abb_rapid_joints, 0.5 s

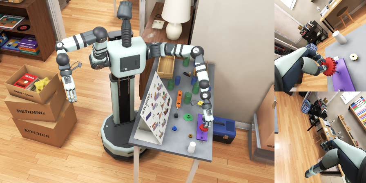R joints 157 -9 -81 109 -76 -26 -11, 382 -411 406, 0 0 -100, 100 0 0, 81, tips 13 -10 103, 18 89 104, 3 90 105, -11 90 102. L joints 115 49 35 81 17 -1 -57, 624 361 109, 10 -3 -99, -99 10 -10, 7, tips 13 -28 104, 20 -47 105, 5 -49 105, -9 -36 47. Torso joints 757. Base. Camera 1390 -383 1382, -67 23 -71, 32 95 1
T_ROB_R: MoveAbsJ [156.9,-8.5,-80.8,109.0,-75.7,-26.4,-11.3], vmax, fine, tool0;
T_ROB_R: g_MoveTo 80.6;
T_ROB_R: Set_thumb [12.5,-10.3,103.3];
T_ROB_R: Set_index [17.8,89.0,104.3];
T_ROB_R: Set_middle [3.3,89.6,105.3];
T_ROB_R: Set_ring [-10.6,89.9,102.2];
T_ROB_L: MoveAbsJ [114.8,49.3,34.5,81.2,17.4,-0.8,-57.5], vmax, fine, tool0;
T_ROB_L: g_MoveTo 6.9;
T_ROB_L: Set_thumb [12.6,-28.5,104.1];
T_ROB_L: Set_index [19.9,-47.4,104.8];
T_ROB_L: Set_middle [4.7,-48.6,105.2];
T_ROB_L: Set_ring [-8.7,-36.3,46.6];
Set_torso [757.3];
Set_base [0.0,0.0,0.0];

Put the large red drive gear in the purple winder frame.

T_ROB_L: MoveAbsJ [114.6,48.8,32.8,83.6,17.0,4.0,-59.7], vmax, fine, tool0;
T_ROB_L: g_MoveTo 0.0;
T_ROB_L: Set_thumb [14.2,-40.9,99.6];
T_ROB_L: Set_index [18.7,-41.9,102.8];
T_ROB_L: Set_middle [4.5,-39.9,100.7];
T_ROB_L: Set_ring [-8.7,-36.4,46.5];
Set_base [0.1,0.0,0.0];
